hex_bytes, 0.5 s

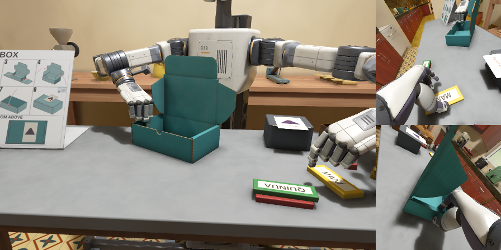R -130 242 735, 7 99 -8, 69 -11 -72, 0, tips 16 35 124, 17 54 126, 7 45 63, -10 43 56, -22 41 51. L 305 234 488, -6 93 36, 99 0 17, 41, tips 15 -8 125, 15 -85 125, 6 -43 75, -10 -40 66, -22 -39 60. Base. Camera 287, 0 31 95, 100 -1 0

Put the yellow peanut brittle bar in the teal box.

800800800800800800FFF8008008008008008008008008008008008008008008007D685B8058037F281B91F800800800800800800800800800800800800800800800800800800
